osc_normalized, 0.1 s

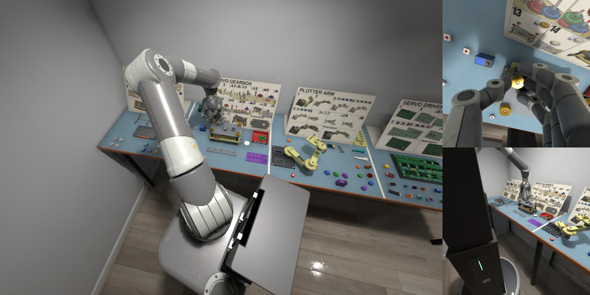R 330 -538 115, -2 -2 -100, -85 -53 3, 19, tips 0 -20 175, 30 11 176, 0 23 179, -30 12 176. Base. Head -64 56. Camera -29 92 873, 25 -50 -83, -90 -44 0

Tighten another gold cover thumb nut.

[0.000, -0.004, 0.002, 0.007, 0.001, -0.343, 0.95, 0.000, 0.000, 0.000, 0.000, 0.000, 0.000, 0.000, 0.000, 0.000, 0.000, 0.000, 0.000, 0.000, 0.000, 0.000, 0.000, 0.000]
